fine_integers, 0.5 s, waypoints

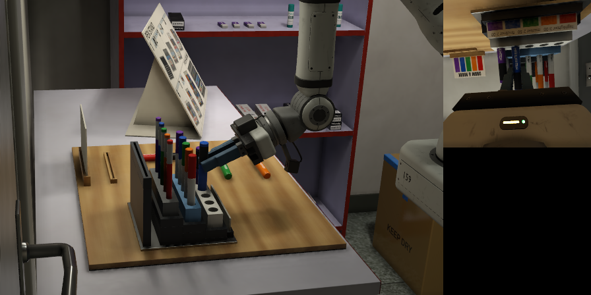R 547 -124 121, 90 -2 -44, 2 100 0, 15. Base. Camera 865 1089 630, -26 -90 -36, -97 26 4
54668,-12423,12051,201,20252,-157,1539,0,0,0

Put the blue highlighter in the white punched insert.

54716,-12439,9890,180,20332,-207,3039,-16,0,0
